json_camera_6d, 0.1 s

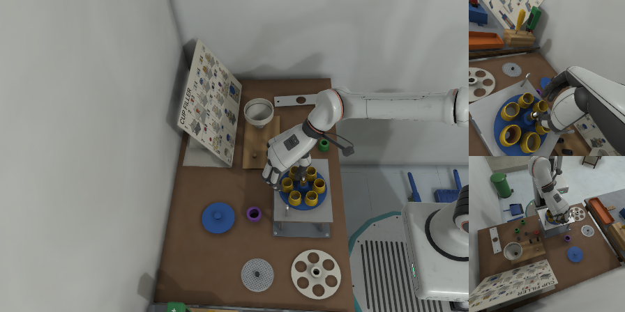R 164 73 1116, 9 56 82, -93 34 -13, 46, tips 21 32 176, 34 99 178, 9 99 178, -14 59 84, -32 59 75. Base. Camera 1173, -10 -54 -84
{"arm": {"position": [0.164, 0.073, 1.116], "rotation": [0.351, 0.757, -0.551, -0.932, 0.338, -0.129], "gripper": 0.046, "thumb": [0.021, 0.032, 0.176], "index": [0.034, 0.099, 0.178], "middle": [0.009, 0.099, 0.178], "ring": [-0.014, 0.059, 0.084], "little": [-0.032, 0.059, 0.075]}, "base": [0.000, 0.000, 0.000]}

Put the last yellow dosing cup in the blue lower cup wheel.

{"arm": {"position": [0.165, 0.066, 1.076], "rotation": [0.391, 0.741, -0.546, -0.916, 0.372, -0.151], "gripper": 0.050, "thumb": [0.021, 0.031, 0.176], "index": [0.034, 0.101, 0.178], "middle": [0.009, 0.101, 0.178], "ring": [-0.015, 0.058, 0.091], "little": [-0.030, 0.056, 0.082]}, "base": [0.000, 0.000, 0.001]}
